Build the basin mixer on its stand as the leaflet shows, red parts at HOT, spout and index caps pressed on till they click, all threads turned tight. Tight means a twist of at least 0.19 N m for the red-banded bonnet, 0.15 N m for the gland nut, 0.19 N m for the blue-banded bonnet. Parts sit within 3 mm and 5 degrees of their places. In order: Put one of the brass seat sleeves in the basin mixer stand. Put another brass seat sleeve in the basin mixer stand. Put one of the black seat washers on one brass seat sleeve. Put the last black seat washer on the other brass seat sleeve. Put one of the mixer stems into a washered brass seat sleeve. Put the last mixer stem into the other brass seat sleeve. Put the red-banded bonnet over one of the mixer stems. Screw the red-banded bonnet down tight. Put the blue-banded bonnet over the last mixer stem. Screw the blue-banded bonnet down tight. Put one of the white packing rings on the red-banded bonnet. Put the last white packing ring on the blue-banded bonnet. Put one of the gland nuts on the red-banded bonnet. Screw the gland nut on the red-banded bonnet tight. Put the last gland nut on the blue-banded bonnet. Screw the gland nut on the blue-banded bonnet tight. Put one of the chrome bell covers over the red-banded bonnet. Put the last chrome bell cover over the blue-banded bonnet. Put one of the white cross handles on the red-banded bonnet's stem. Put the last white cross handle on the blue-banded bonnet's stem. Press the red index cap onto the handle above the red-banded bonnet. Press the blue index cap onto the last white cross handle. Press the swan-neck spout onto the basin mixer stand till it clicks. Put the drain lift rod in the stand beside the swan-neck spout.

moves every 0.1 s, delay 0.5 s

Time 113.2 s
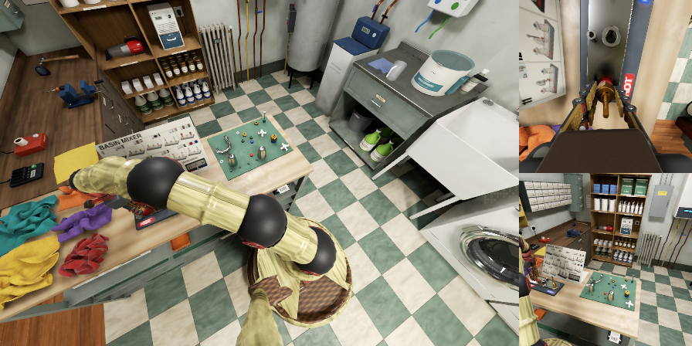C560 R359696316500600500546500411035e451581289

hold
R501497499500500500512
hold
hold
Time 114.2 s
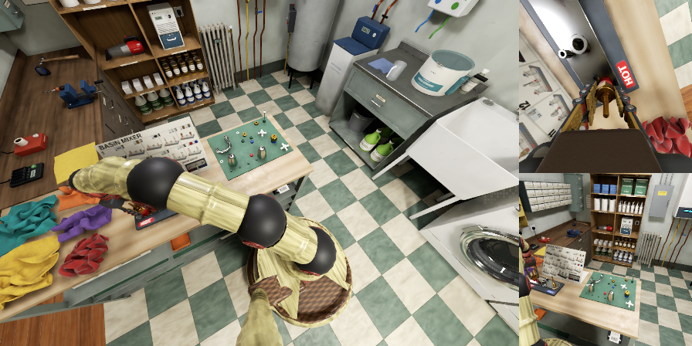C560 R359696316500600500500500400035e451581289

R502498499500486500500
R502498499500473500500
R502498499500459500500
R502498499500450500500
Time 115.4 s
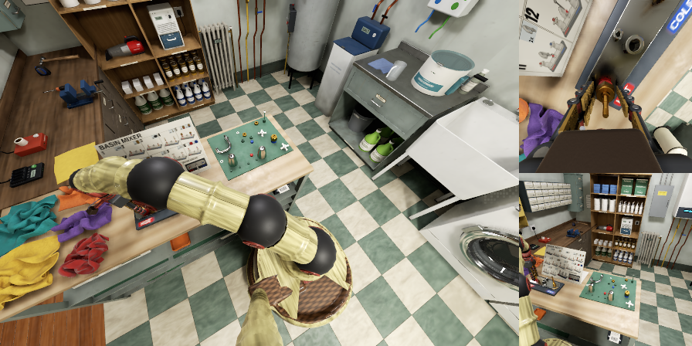C560 R359696316499600500590500456047e452581289

R502498499500445500500
R502498500500444500500
R502498500499444500500
R501498500499445500500
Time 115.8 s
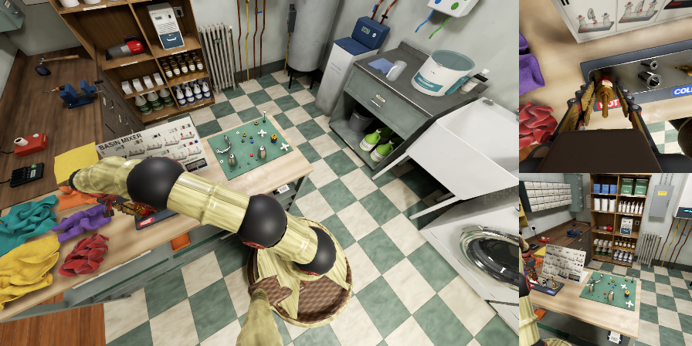C560 R359696316499600500592500538047e452581289

R501498500500445500500
R502498499500445500500
R502498498500445500500
R501497499500448501500
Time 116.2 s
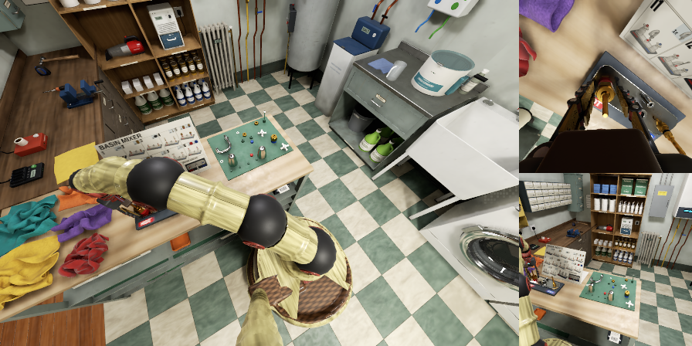C560 R360696316499600500533500594047e452581289

R501497500500460501500
R502498500500473500479
R502499499500486500500
hold
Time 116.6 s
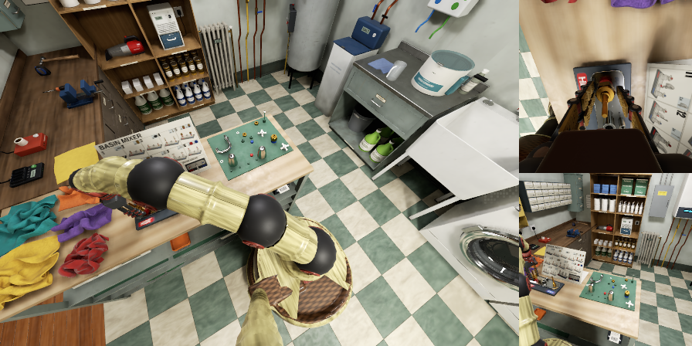C560 R360696316500600500443500582047e451581289

hold
hold
hold
hold
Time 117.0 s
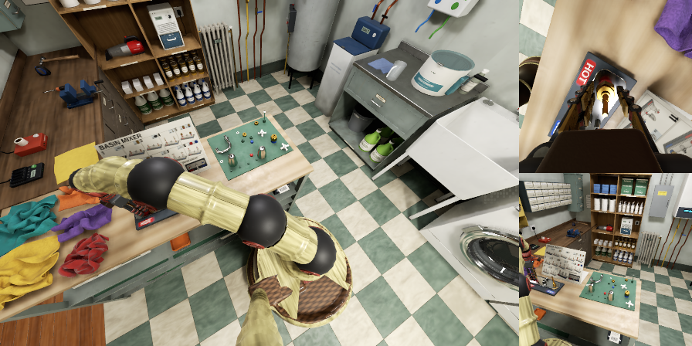C560 R359696316500600500414500551047e451581289

hold
R502497500500502500500
R502497500500513500500
R502497499500527500500
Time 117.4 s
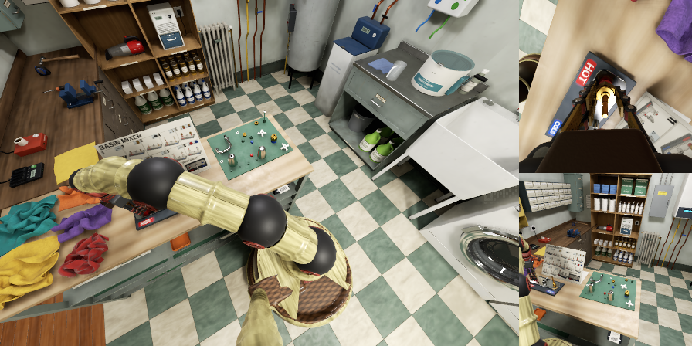C560 R359696316500600500413500550035e452581289

R502497499500541500500
R502497499500550500500
R502497500500554500500
R502497500500555500500
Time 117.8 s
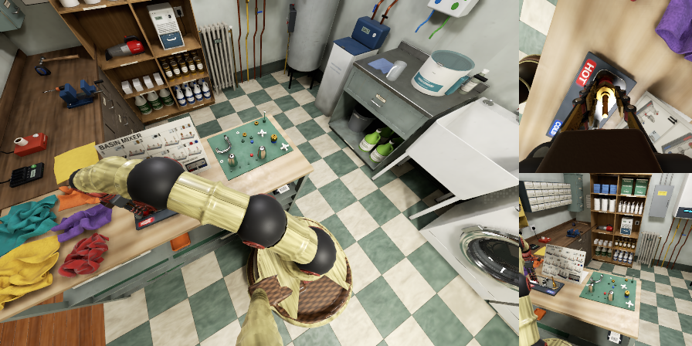C560 R360696316500600500415500553035e452581289

R502497500500555500500
R502497499500555499500
R502497499500555499500
R502497499501555500500
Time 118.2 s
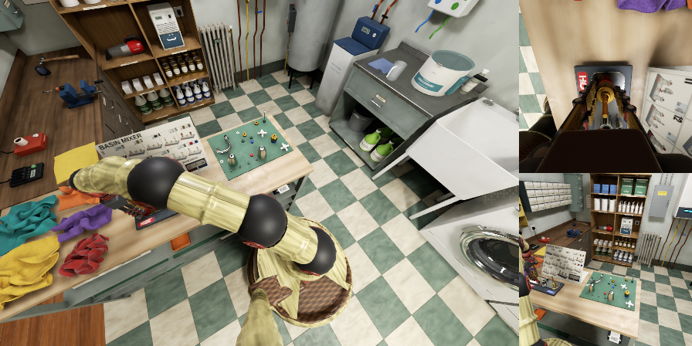C560 R360696316499600500464500593035e452581289

R502497499501555500500
R502497499500554499500
R502497500500554499500
R502497500500551499500
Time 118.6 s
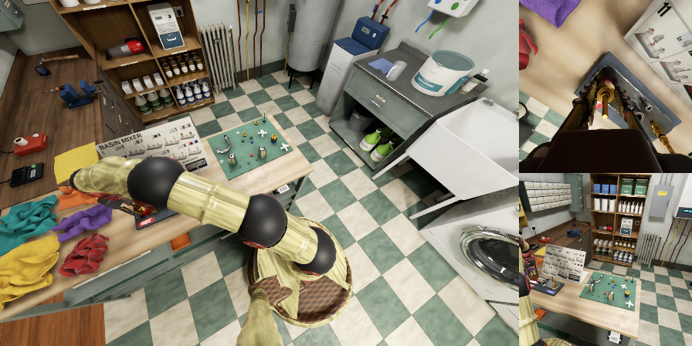C560 R360696316499600500545501589035e452581289

R502497499501540499500
R502497499501527499500
R502497499500515500500
hold
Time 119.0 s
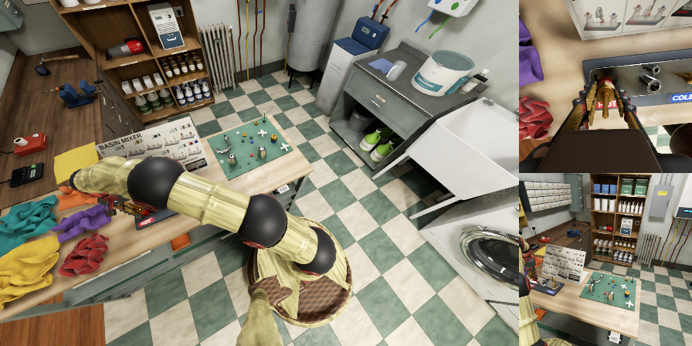C560 R360696316499600500596501527035e452581289

hold
R502498499500503500510
hold
hold
